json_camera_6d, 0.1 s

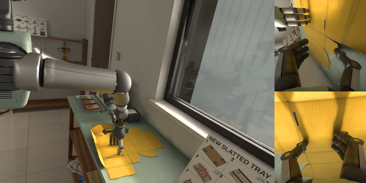R -124 339 1014, -15 94 32, -41 -35 84, 67, tips 0 -43 145, 23 43 146, 0 42 146, -23 40 146. L -146 226 1215, 39 81 -45, -28 57 77, 72, tips 0 49 145, 23 -41 147, 0 -41 147, -23 -41 147. Base. Camera 669, 15 -94 -31
{"right": {"position": [-0.124, 0.339, 1.014], "rotation": [-0.901, 0.002, -0.435, -0.408, -0.351, 0.843], "gripper": 0.067, "thumb": [0.000, -0.043, 0.145], "index": [0.023, 0.043, 0.146], "middle": [0.000, 0.042, 0.146], "ring": [-0.023, 0.040, 0.146]}, "left": {"position": [-0.146, 0.226, 1.215], "rotation": [-0.878, 0.173, -0.446, -0.281, 0.567, 0.774], "gripper": 0.072, "thumb": [0.000, 0.049, 0.145], "index": [0.023, -0.041, 0.147], "middle": [0.000, -0.041, 0.147], "ring": [-0.023, -0.041, 0.147]}, "base": [0.000, 0.000, 0.000]}

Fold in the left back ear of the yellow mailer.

{"right": {"position": [-0.128, 0.354, 1.017], "rotation": [-0.898, 0.008, -0.440, -0.415, -0.344, 0.842], "gripper": 0.052, "thumb": [0.000, -0.040, 0.146], "index": [0.023, 0.055, 0.147], "middle": [0.000, 0.038, 0.147], "ring": [-0.023, 0.041, 0.146]}, "left": {"position": [-0.140, 0.215, 1.203], "rotation": [-0.881, 0.170, -0.441, -0.292, 0.540, 0.790], "gripper": 0.056, "thumb": [0.000, 0.042, 0.145], "index": [0.023, -0.041, 0.147], "middle": [0.000, -0.041, 0.147], "ring": [-0.023, -0.041, 0.147]}, "base": [0.000, 0.000, 0.000]}
